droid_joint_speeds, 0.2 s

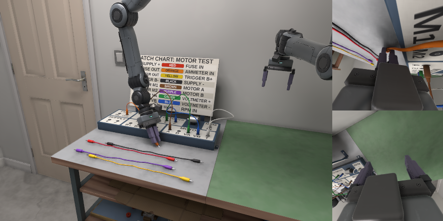R joints -2 4 -31 107 13 -103 18, 369 -78 1121, 0 2 -100, 1 -100 -2, 94. L joints -5 59 -81 76 -15 13 158, -6 341 886, -17 -50 -85, 95 -33 0, 11. Torso joints 772. Base. Camera -732 -156 1353, 80 49 -34, 52 -85 1

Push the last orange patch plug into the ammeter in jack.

[0.00, 0.00, 0.00, 0.00, 0.00, 0.00, 0.00, 0.00, -0.06, 0.34, 0.05, 0.51, -0.01, -0.21, 0.04, 1.00, 0.001, 0.000, 0.000, 0.00]
